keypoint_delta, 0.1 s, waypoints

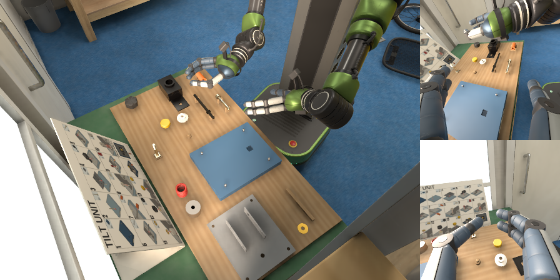R -79 659 674, -94 10 -33, -33 0 94, 22, tips 0 -20 145, 12 19 147, -12 19 147. L 132 676 592, -77 47 43, 61 34 71, 126, tips 0 75 145, 12 -74 147, -12 -74 147. Base. Camera 886, -3 83 56, 100 4 0

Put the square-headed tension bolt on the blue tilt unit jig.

R498500502498500504501500495t500500500i500500499m500500499 L498498502500500500500501499 B515520486
